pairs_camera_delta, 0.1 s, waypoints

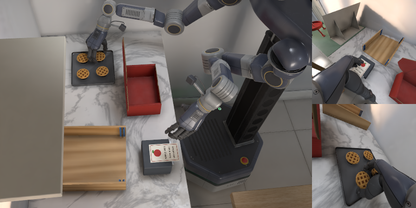R -269 -229 1668, -1 57 82, -62 64 -45, 53, tips 15 14 124, 24 82 125, 6 82 126, -10 40 65, -21 39 58. L 74 56 1285, -39 10 91, 48 -83 29, 96, tips 15 12 123, 21 -106 124, 4 -106 125, -13 -107 122, -28 -104 102. Base. Camera 1321, 6 -54 -84

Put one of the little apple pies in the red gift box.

R: position x=+0 y=+0 z=+0 grip=-16 thumb thumb_x=+0 thumb_y=+5 thumb_z=-1 index index_x=+0 index_y=-3 index_z=-1 middle middle_x=+0 middle_y=-3 middle_z=+0 ring ring_x=+0 ring_y=+0 ring_z=-2 little little_x=+0 little_y=+0 little_z=-2 | L: position x=+0 y=+0 z=+0 rotation rx=+0.0 ry=-0.1 rz=+0.0 | base forward=+0 left=-1 turn_left=+0.0
